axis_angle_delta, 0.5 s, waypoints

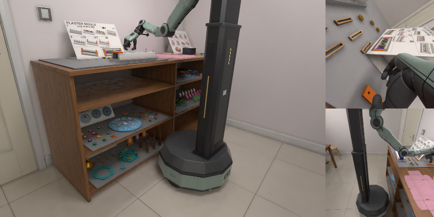R 767 34 938, 32 0 -95, 5 100 1, 27, tips 22 24 129, 22 88 130, 8 53 89, -13 48 79. Base. Camera -679 1173 1045, 62 -70 -35, -74 -67 2

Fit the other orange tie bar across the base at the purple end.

position: 5.0 -1.1 -1.2; rotation: -0.29 -0.88 -0.37 2.2; gripper: 2.7; thumb: 0.1 0.1 0.1; index: 0.0 0.0 0.0; middle: 0.0 0.0 0.0; ring: 0.0 0.1 -0.1
